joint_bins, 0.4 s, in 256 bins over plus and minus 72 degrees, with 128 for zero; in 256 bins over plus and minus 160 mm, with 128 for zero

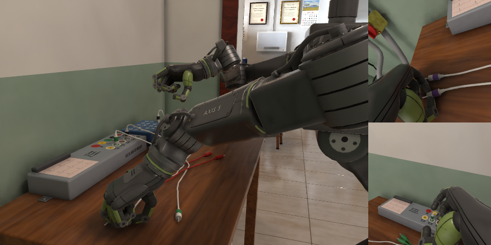R joints 71 23 -73 124 22 -75 98, 458 88 202, 27 58 -77, 93 6 36, 21, tips 17 22 106, 17 72 107, 6 43 75, -10 40 66, -21 39 59. L joints 102 88 -128 122 36 -55 87, 403 418 0, 3 -7 -100, -87 -50 0, 1, tips 18 -35 106, 19 -57 107, 6 -45 62, -10 -43 56, -22 -42 51. Torso joints 337. Base. Camera 133 888 333, 31 -92 -23, -95 -32 1

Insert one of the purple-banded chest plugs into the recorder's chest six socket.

128 128 128 128 128 128 128 58 127 128 128 128 128 128 128 128 128 128 128 128 128 128 128 136 129 139 129 160 125 103 0 128 127 128 129 130 127 128 128 128 128 128 128 128 128 128 128 128 128 128
